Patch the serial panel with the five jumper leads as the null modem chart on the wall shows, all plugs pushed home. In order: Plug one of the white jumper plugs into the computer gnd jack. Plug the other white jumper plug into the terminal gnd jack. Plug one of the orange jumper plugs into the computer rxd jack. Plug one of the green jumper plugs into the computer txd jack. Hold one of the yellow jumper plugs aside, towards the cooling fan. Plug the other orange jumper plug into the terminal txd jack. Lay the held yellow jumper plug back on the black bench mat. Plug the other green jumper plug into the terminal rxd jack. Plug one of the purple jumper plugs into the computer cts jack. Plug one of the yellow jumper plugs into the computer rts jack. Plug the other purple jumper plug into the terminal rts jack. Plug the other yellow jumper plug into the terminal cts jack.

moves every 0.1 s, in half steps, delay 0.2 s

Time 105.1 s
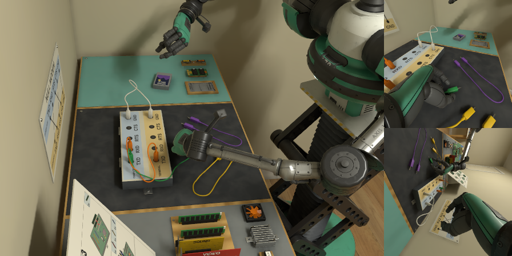C539 R488655539423557473533500406014t515527624i515568626m506543574r490540566l479539559e584623620 L521702477541581543573499432014t515474625i515432625m506457574r490460566l478461560e595652408

hold
Lt499494500i500505500
hold
hold
Lt499494500i500506500
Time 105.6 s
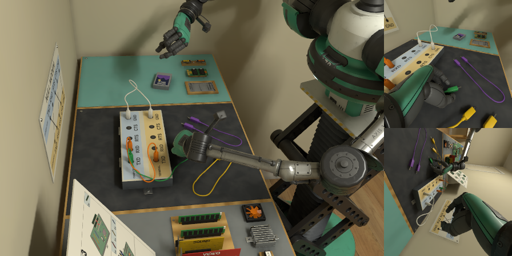C539 R488655539423557473533500406014t515527624i515568626m506543574r490540566l479539559e584623620 L521702477540581543573499432012t516472625i515434626m506457574r490460566l478461560e595652408

Lt499494499
Lt499494499i501505500
Lt499494500i501506500
Lt499497500
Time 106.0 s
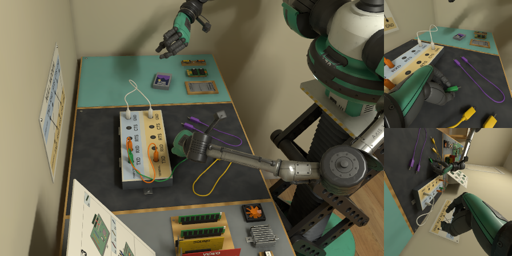C539 R488655539423557473533500406014t515527624i515568626m506543574r490540566l479539559e584623620 L521702477540581543573499432003t516466625i515439626m506457574r490460566l478461560e595652408

Lt500491497i501510497m500500499r500500499l500500499
Lt501481492i503520491m500500497r500500497l501500497
Lt502474488i505526487
Lm500500497r500500497
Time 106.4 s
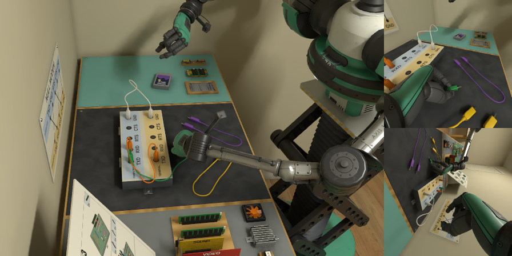C539 R488655539423557473533500406014t515527624i515568626m506543574r490540566l479539559e584623620 L521702477540581543573499432000t516464625i516442626m506457573r490460566l478461559e595652408

L500492500t502472488i505525488m500500497r500500497l501499497
L498472499t502473488m500500497
L489452498494502510500t502476490i504522490m500500497r500500497
L479442499481506525500t502483494i503515494m500500497r500500497l500500498
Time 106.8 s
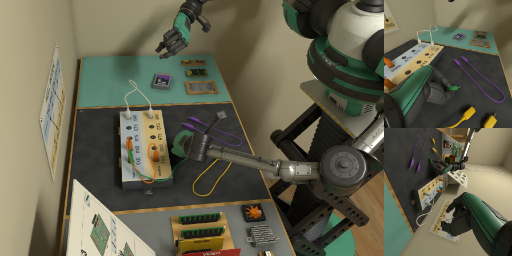C539 R488655539423557473533500406014t515527624i515568626m506543574r490540566l479539559e584623620 L521701477541581543573499432000t516464624i516443625m506456569r490460562l479461556e595651408

L471446499469508540500t501487496i502512496m500500497l500500498e488456476
L469456499462510548500m500500497r500499497l500500498e489454478
L469468499461512551500m500500497l500499498e490460482
L467472498461512552500m500499498
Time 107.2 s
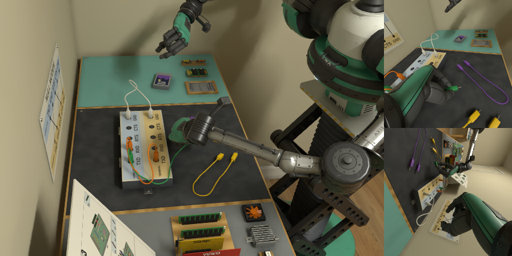C539 R488655539423557473533500406014t515527624i515568626m506543574r490540566l479539559e584623620 L516691476525593528570503429000t515464624i517442626m506456566r490460559l479460553e593644403

L467476498459512553500
L467476498459512553500t502487496m500499499r500499499l500499499
L467478500459512553500
L467478500459512553500
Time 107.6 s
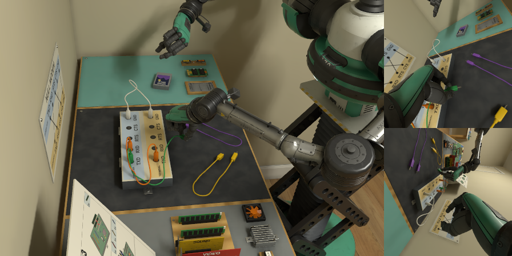C539 R488655539423557473533500406014t515527624i515568626m506543574r490540566l479539559e584624620 L508686474490599499562505422000t515464624i516442626m506455563r490459557l479459551e591638401

L467480498459512553500t502485495i502514495r499498499
L466482496459512553500
L464488496461512551500
L460498495461510551500t502483494i502516494
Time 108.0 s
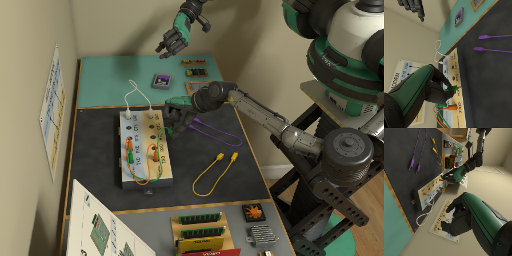C539 R488655539423557473533500406014t515527624i515568626m506543574r490540566l479539559e584624620 L499682472454585474554503416000t516464625i516442626m506455563r490458556l478458551e590637402

L466518494469508540500t503480492i503519492
L478534495481506523500t503477491i504521491
L491536496t503475489i504524489
L498520499499500502500t502483494i503517494
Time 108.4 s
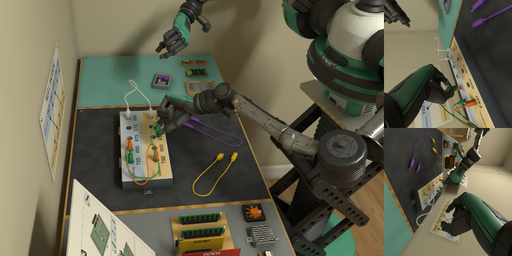C539 R488655539423557473533500406014t515527624i515568626m506543574r490540566l479539559e584624620 L491682471430559460548498412000t516463624i516442626m506455563r490457556l478458551e590642405

Lt501487496i502512496m500500499
hold
hold
hold
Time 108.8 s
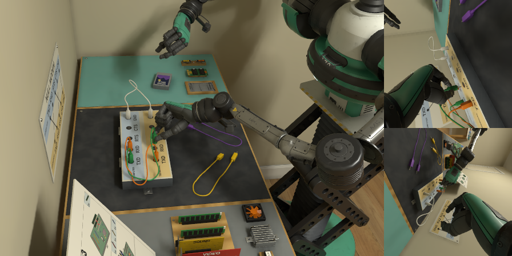C539 R488655539423557473533500406014t515527624i515568626m506543574r490540566l479539559e584624620 L491685471429557459548497412000t516464624i516442626m507455562r490457556l478458551e591643406

L500504498507496502500
L500506498511494504500
L500510500
L500506500e500500502
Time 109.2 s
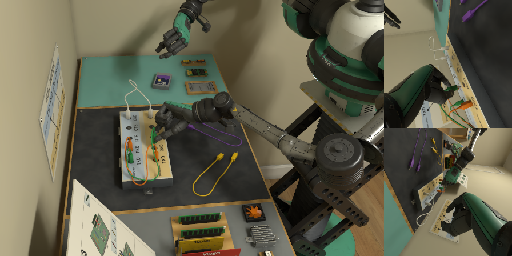C539 R488655539423557473533500406014t515527624i515568626m506543574r490540566l479539559e584624620 L490686470429558460549500413000t516464625i516442626m507455562r490457556l478458551e592645406

L500508502e499498502
L500508500
L502510500
L500508498
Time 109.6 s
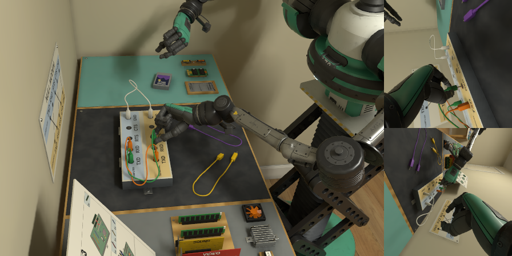C539 R488655539423557473533500406014t515527624i515568626m506543574r490540566l479539559e584623620 L490687471429558460550502413000t516464625i516442626m507455562r490457556l478458551e592646406

hold
L500504500
Lt503484494i503516494m500500501
Lt503482493i503518493
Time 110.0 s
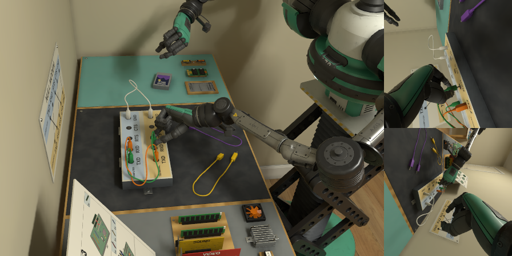C539 R488655539423557473533500406014t515527624i515568626m506543574r490540566l479539559e584623620 L490689471429558460550502413000t516464625i516442626m507455562r490457556l478458551e592646407

Lt504476490i505524489
L501508498t505466482i507534481r500500501l500500501
L501514496t506460477i509539475
L501520494
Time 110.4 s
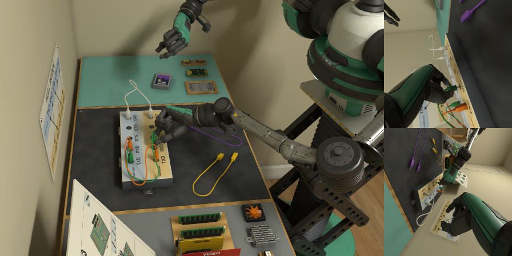C539 R488655539423557473533500406014t515527624i515568626m506543574r490540566l479539559e584623620 L490689471429558460550502413000t516463624i516442626m507455563r490457556l478458551e592646407

L500524492i509540475r500500499
L502528491l500500499
L502532489
L500528490t509464479
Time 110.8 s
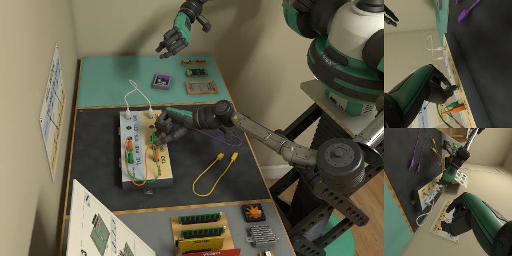C539 R488655539423557473533500406014t515527624i515568626m506543574r490540566l479539559e584623620 L491691470428557461550503413000t514461623i516441626m507455563r490457556l478458551e593648407

L500520490t510465480i510543474l501500500
hold
L500520490499498496500
hold
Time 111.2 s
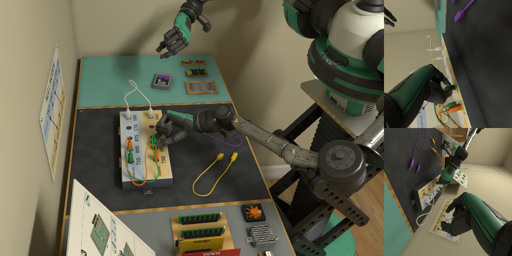C539 R488655539423557473533500406014t515527624i515568626m506543574r490540566l479539559e584623620 L491692470428557461549504413000t512459623i515440626m507455563r490457556l478458551e594649407

hold
L499514494t506481492i505524490
L499506496t500501500i500501500
L499502496i500499500
L500498498t500501500i500498500
L500494500t500501500i500499500
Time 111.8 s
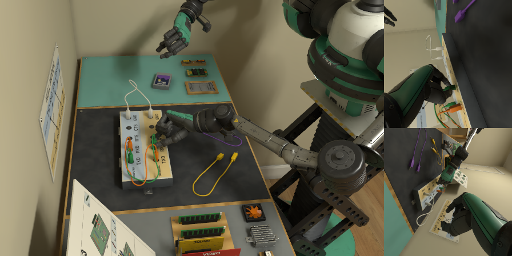C539 R488655539423557473533500406014t515527624i515568626m506543574r490540566l479539559e584623620 L491692470428558461550503413000t512461623i515439626m507455563r490457556l478458551e593648407

L503492503t500502500i500498500
L517484510t501511500i499493499m500502503r500501504l500501503
L531474519502498501500t502511501i500494499m500501503r500501503
L545470526516488500500i500497499m500501507r500502507l501502506e513512495
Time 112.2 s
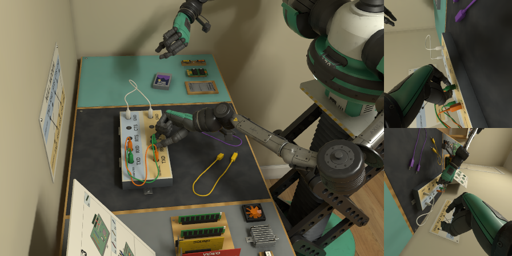C539 R488655539423557473533500406014t515527624i515568626m506543574r490540566l479539559e584623620 L491692470429558460550502414003t512463623i515436626m507455563r490457556l478458551e593648406

L551470533533476498500t502504501i500501500m500500506r500501504l500501503
L544476531545464499500m500500504
L535486527553460500500m500500502r500500502l500500502
L530494524555458499500m500500502r500500502
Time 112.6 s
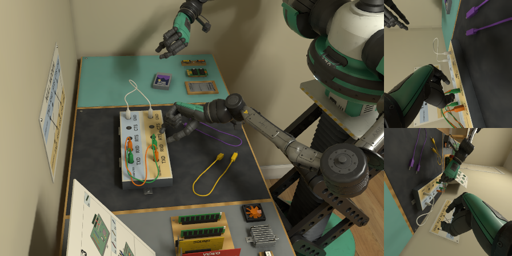C539 R488655539423557473533500406014t515527624i515568626m506543574r490540566l479539559e584623620 L501686476433564462559515421014t514473624i515432626m507457570r490459562l478460556e597653407

L528498522555456499500r500500502
L528502522555456499500m500500502r500500502l501500502e529552544
L528502522556458501500m499500502r500500502e529548544
L528502522556458501500
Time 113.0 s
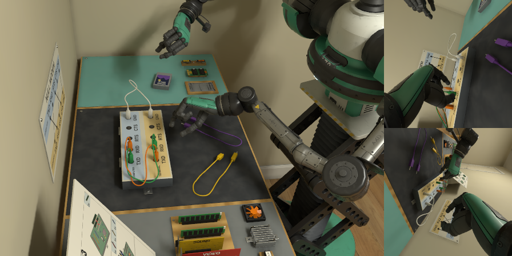C539 R488655539423557473533500406014t515527624i515568626m506543574r490540566l479539559e584623620 L507685481444578472579540454014t515474624i515432626m507457572r490459564l478460558e604665415

L527502520555456499500
L528502522555456499500
L530502522555458499500
L530504522555458499500e536532555
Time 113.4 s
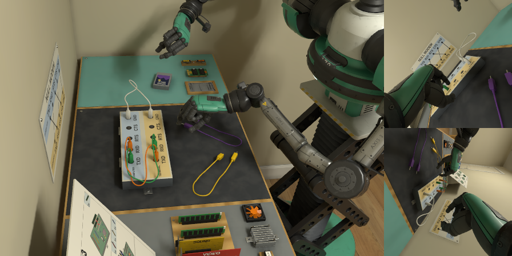C539 R488655539423557473533500406014t515527624i515568626m506543574r490540566l479539559e584623620 L513685486450586489587550498014t515474624i515432626m506457574r490459566l479460559e611675426

L530504522555458499500e534526556
L530504522555456499500e537524559
L530504522555456499500e539522561
L530506522555458499500e541518560
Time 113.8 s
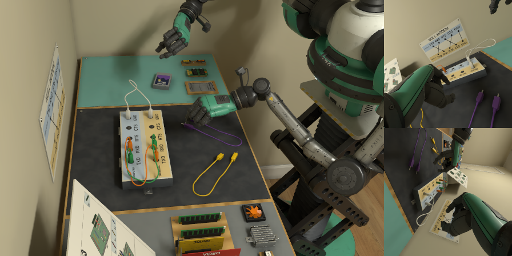C539 R488655539423557473533500406014t515527624i515568626m506543574r490540566l479539559e584623620 L519686491451587509581542542014t515474624i515432626m506457574r490459566l479460559e618681437

L528508524555458499500e541514560
L521518528555458499500e526508549
L509530531551460500500e498500527
L492540527535472500500e476494504
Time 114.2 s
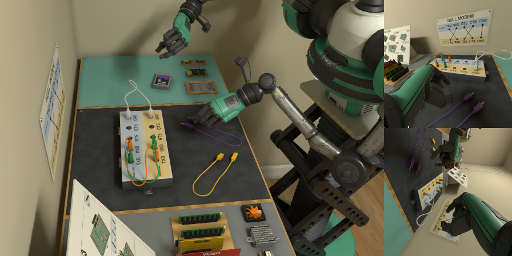C539 R488655539423557473533500406014t515527624i515568626m506543574r490540566l479539559e584623620 L524687496446580527562517576014t515474624i515432626m506457574r490459566l479460559e625684449

L478540522516486500500e466490496
L480526511506496499500e476492495
L493510504e489496496
hold
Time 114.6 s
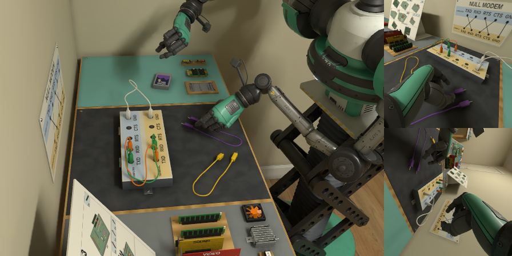C539 R488655539423557473533500406014t515527624i515568626m506543574r490540566l479539559e584623620 L522695502440573533548500588014t515474624i515432626m506457574r490459566l479460559e620682449

hold
hold
hold
L483508506e481494496
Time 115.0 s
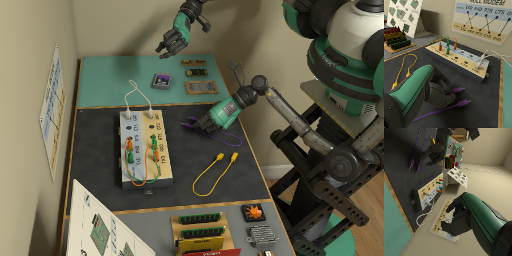C539 R488655539423557473533500406014t515527624i515568626m506543574r490540566l479539559e584623620 L522695502441573534548499588014t515474624i515432626m506457574r490459566l479460559e620682449

L468518512e462486495
L468524512e456484490
L480524509e466486486
L491522504e475490483
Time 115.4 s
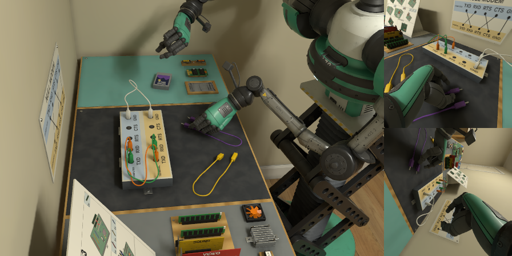C539 R488655539423557473533500406014t515527624i515568626m506543574r490540566l479539559e584623620 L517698504441573533548499588014t515474624i515432626m506457574r490459566l479460559e614680448

L498516500e487492487
L500510498e494496491
hold
hold
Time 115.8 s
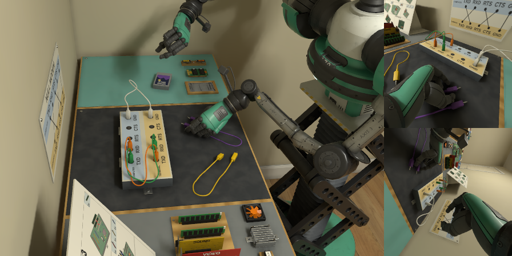C539 R488655539423557473533500406014t515527624i515568626m506543574r490540566l479539559e584623620 L516702504441573534548499587014t515474624i515432626m506457574r490459566l479460559e611678446

hold
Lt500497500i500504500
Lt499495500i500506500
hold
Lt499496500i500508499
L500504502500500500500t500496500i501507499
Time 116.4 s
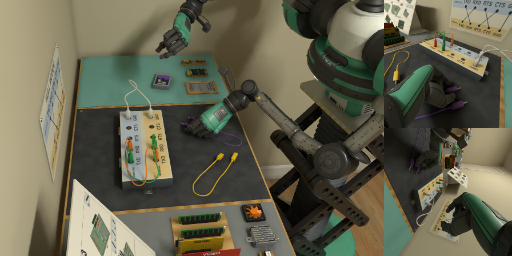C539 R488655539423557473533500406014t515527624i515568626m506543574r490540566l479539559e584623620 L516702504441573534548499587010t515471624i515435626m506457574r490459566l479460559e611678445

Lt499495500i500506500
L500502500i500505500
L500502498i499500500
Lt500490496i502509496m500500499r500500499l500500499
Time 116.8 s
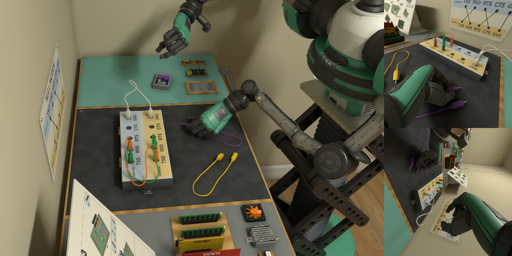C539 R488655539423557473533500406014t515527624i515568626m506543574r490540566l479539559e584623620 L516702504440573534549499587003t516467625i516442626m506457574r490459566l479460559e611678445

Lt501480493i504518492m501500497r500500497l500500497
L500498498t502473488i505525487
L498480499i504524488m500500497r500500497e486492491
L493460498496502501500t502478491i502522490m500500497r500500497l501499498e467482481
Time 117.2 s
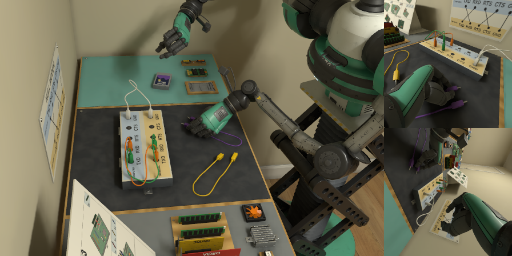C539 R488655539423557473533500406014t515527624i515568626m506543574r490540566l479539559e584623620 L516702504441573534549499587000t517465624i518444625m506457572r490459564l478460558e611678445

L485438497486512501500t503482493i503519492m500500497l501499498e443466466
L476428495473524500500t502489497i502512496m500500497r500500497l501499498e437456462
L470430497461536501500m500500497l500500498e442454463
L470442495453542503500t502490497m500500497r500499497l500500498e452456464
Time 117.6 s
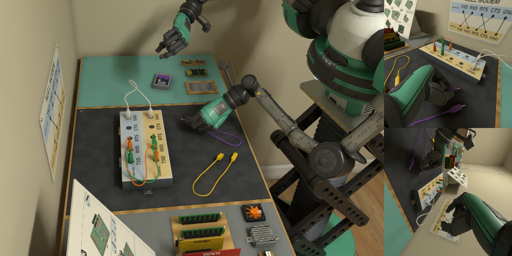C539 R488655539423557473533500406014t515527624i515568626m506543574r490540566l479539559e584623620 L514693504442575532553505585000t515464624i518443625m506457568r490459561l479460555e601672440

L468452495449546502500i501511496m500500497l500500498e456456463
L466454496449546502500m500500497r500499498l500499498e459452465
L464460494449546502500e461450464
L463462492450544504500m500499498r500499498e463448466
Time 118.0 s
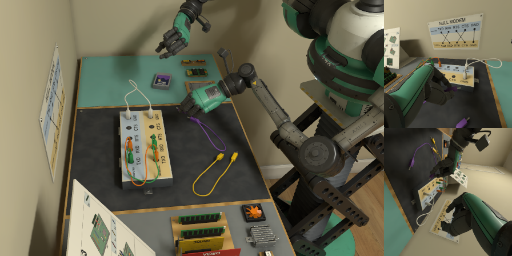C539 R488655539423557473533500406014t515527624i515568626m506543574r490540566l479539559e584623620 L508682502449583522575530559001t516466624i516444625m507457565r490459558l479459552e592663432

L461466493451544503500e465446467
L459468493451546503500m500499499r499499499e468442471
L457472492449546502500t502487496i501512496e471440474
L456476490449546502500t502484495i502515494e472440478
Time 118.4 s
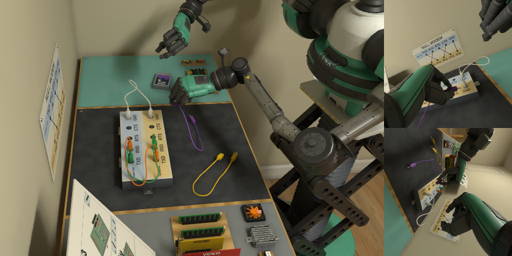C539 R488655539423557473533500406014t515527624i515568626m506543574r490540566l479539559e584624620 L500675500452588506587546520001t516466624i517444625m507456563r490458556l478459551e585652426

L455480490451544501500t503482493i503518492e475440481
L453484491451546503500t503479492i504520491e478444487
L453488491450546504500t503477491i504522490e482450494
L454496488450546504500t503475489i505524488
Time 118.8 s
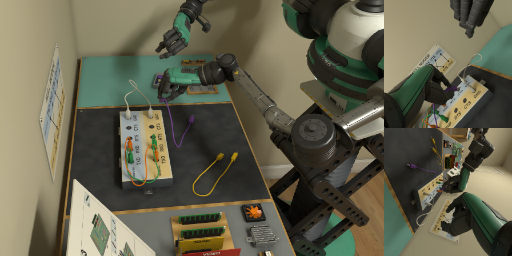C539 R488655539423557473533500406014t515527624i515568626m506543574r490540566l479539559e584623620 L491671498451587490585545475001t516465624i516444625m507455562r490458556l478459551e579640422

L453500491451546503500
L453508491451546501500
L456518490449544502500
L458528489450544504500
